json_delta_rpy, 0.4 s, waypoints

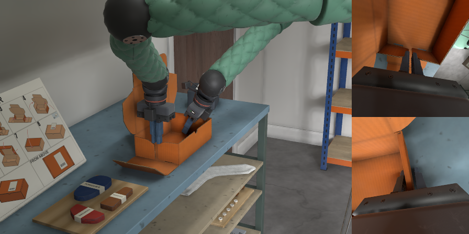R 777 91 23, 49 7 -87, 25 -97 7, 23. L 708 317 73, 0 0 -100, -97 -23 0, 7. Base. Camera -385 1430 724, 63 -69 -35, -75 -67 -2

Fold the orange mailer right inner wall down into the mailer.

{"right": {"position": {"x": 1.4, "y": 0.1, "z": -3.9}, "rotation": {"roll": -0.1, "pitch": -0.8, "yaw": -0.3}}, "left": {"position": {"x": -0.8, "y": 1.8, "z": 15.1}, "rotation": {"roll": -0.5, "pitch": 0.3, "yaw": 0.5}, "grip": 0.10}}
